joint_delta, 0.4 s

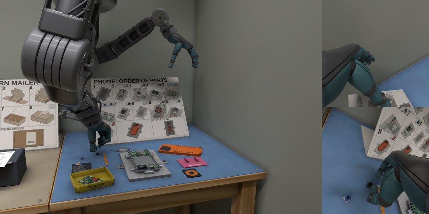R joints -20 16 -75 90 -38 -35 35, 24 112 21, 1 3 -100, 50 87 3, 10, tips 18 29 106, 18 65 108, 7 43 74, -10 40 66. L joints -11 19 -8 139 6 -89 20, 402 220 328, 0 0 -100, -100 0 0, 96, tips 15 12 123, 21 -106 124, 4 -106 125, -13 -107 122. Torso joints 589. Base. Camera -23 -805 368, 30 93 -20, 95 -30 1

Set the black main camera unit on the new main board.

R499490505473487517512501t500500500i500499500m500500500r500500500 B500500500
